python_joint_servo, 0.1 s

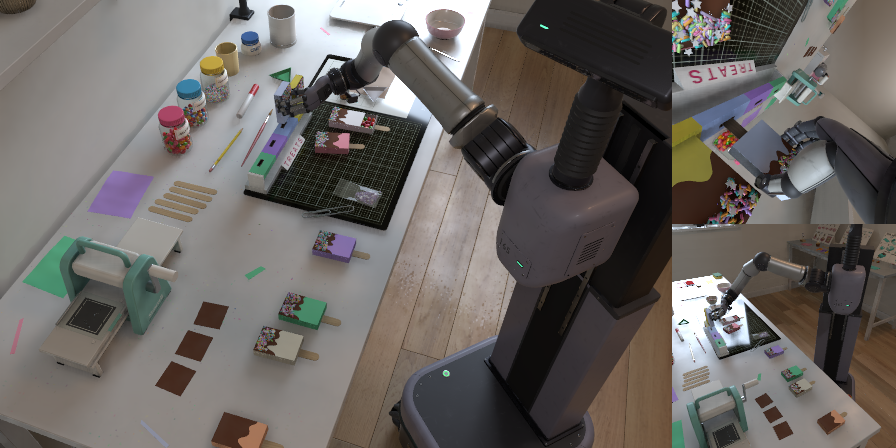R joints 147 59 -75 81 -74 87 -43, 282 -669 143, 69 -68 -25, 69 72 -5, 51, tips 15 7 104, 18 71 105, 4 70 105, -10 70 102. Torso joints 689. Base. Camera 712 510 1122, -28 -59 -75, -90 43 -1
arm.servo_j([2.561, 1.024, -1.312, 1.414, -1.297, 1.515, -0.755])
arm.gripper.move(0.051)
arm.move_thumb(0.015, 0.007, 0.104)
arm.move_index(0.018, 0.071, 0.105)
arm.move_middle(0.004, 0.070, 0.105)
arm.move_ring(-0.010, 0.070, 0.102)
torso.move(0.689)
base.move(0.000, 0.000, 0.000)

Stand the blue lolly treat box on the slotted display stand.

arm.servo_j([2.545, 1.092, -1.262, 1.393, -1.295, 1.507, -0.834])
arm.gripper.move(0.036)
arm.move_thumb(0.015, 0.024, 0.102)
arm.move_index(0.018, 0.065, 0.105)
arm.move_middle(0.004, 0.064, 0.104)
arm.move_ring(-0.010, 0.068, 0.102)
